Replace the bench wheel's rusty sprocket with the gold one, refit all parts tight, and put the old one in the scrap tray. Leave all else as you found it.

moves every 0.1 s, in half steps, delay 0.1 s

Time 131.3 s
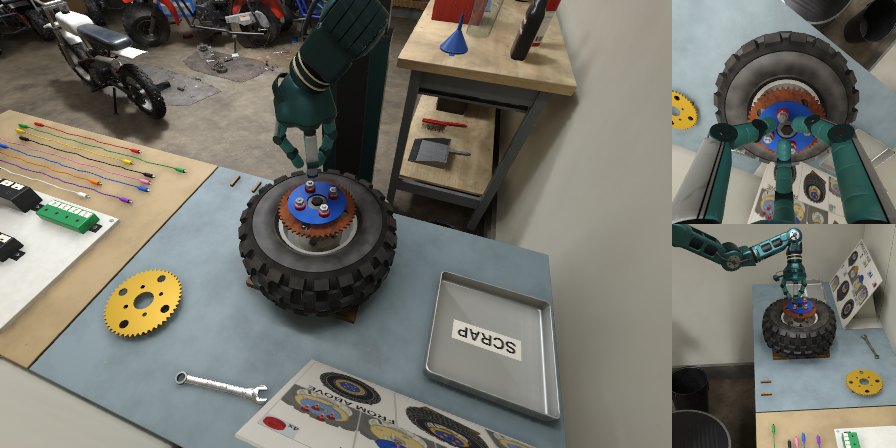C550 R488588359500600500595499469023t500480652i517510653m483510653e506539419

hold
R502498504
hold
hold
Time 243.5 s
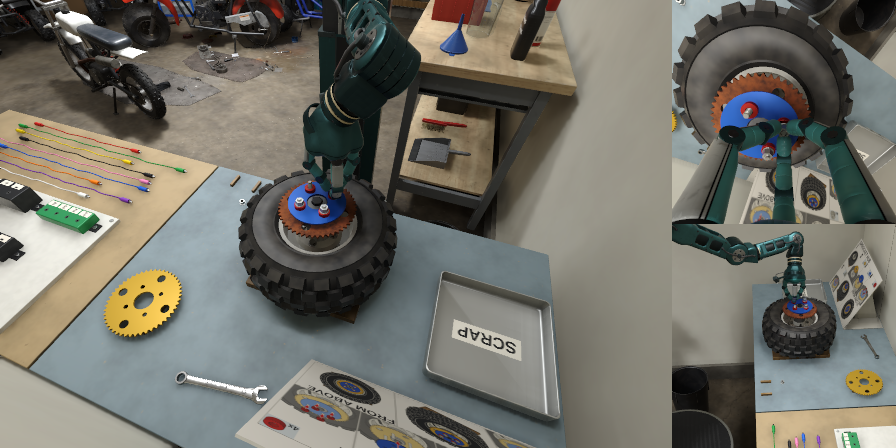C550 R499597354501600500596499472008t500487652i511506652m490506652e511536414

R500498503497392500500i479488485
R500498503500390500500m522487485
R499500502500390500500
R499500502498392499500
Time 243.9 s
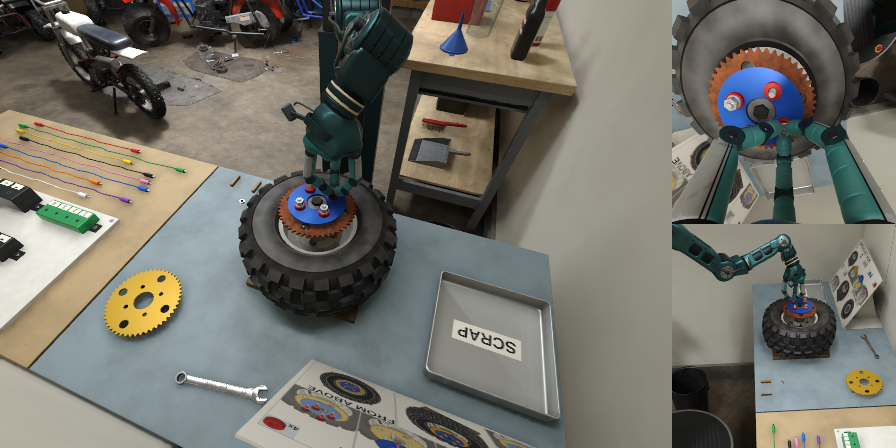C550 R499597354500600501585499552007t500488652i510506651m490506652e510550427

R500498503498396499500
R499498502498420499500
R500500500498448499500
R500500500498472499500
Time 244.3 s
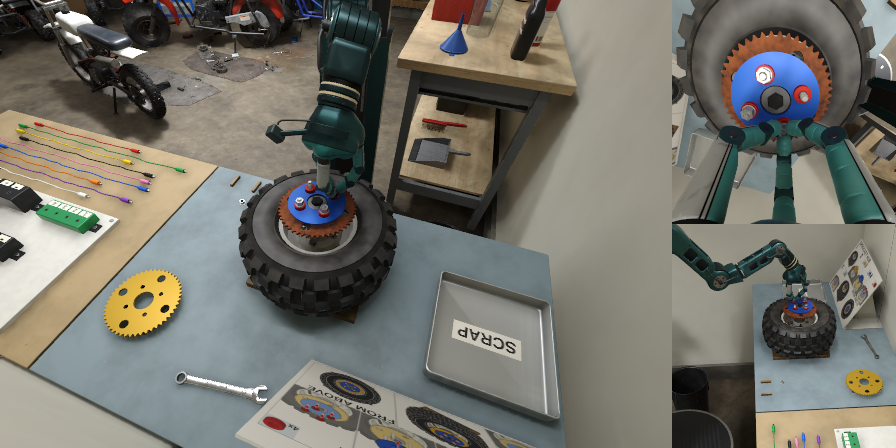C550 R499597354500600500534500594007t500488652i510506651m490506652e506556435

R500498500500486500500t500516491i483489488m519488487
Rt500513493i486491491m515490490
Ri486491491m515490490
Ri486491491m515490490
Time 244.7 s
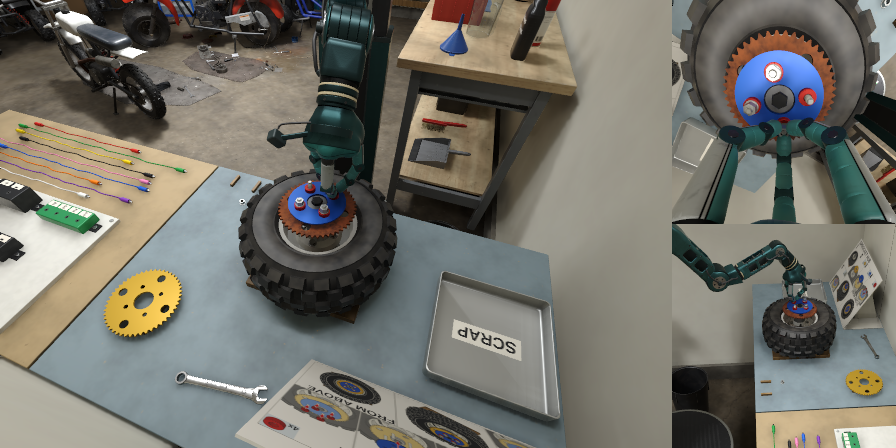C550 R499597354500600500524500597008t500488652i511506651m490506652e505557435

Rm515490490
Rt500510495i489493493m511492493
R500500500500504500500t500503499i496498498m504497498
R500498500500510500500t500499500i501500500m499500500
R499498502500520500500t500499500
R499500502500536500500t500498500i501501500m499501500
